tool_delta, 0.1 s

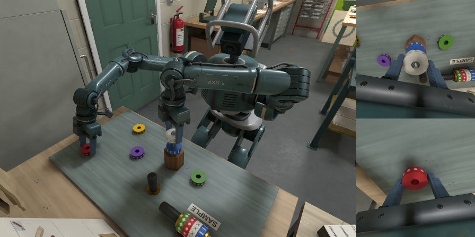R -350 567 540, -16 97 -20, 80 1 -61, 55. L -13 439 479, -1 100 0, 53 0 -85, 50. Base. Camera 1456, 0 62 79, 100 0 0

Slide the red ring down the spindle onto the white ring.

R501499502500500500491 L500500527500500500495 B500500500
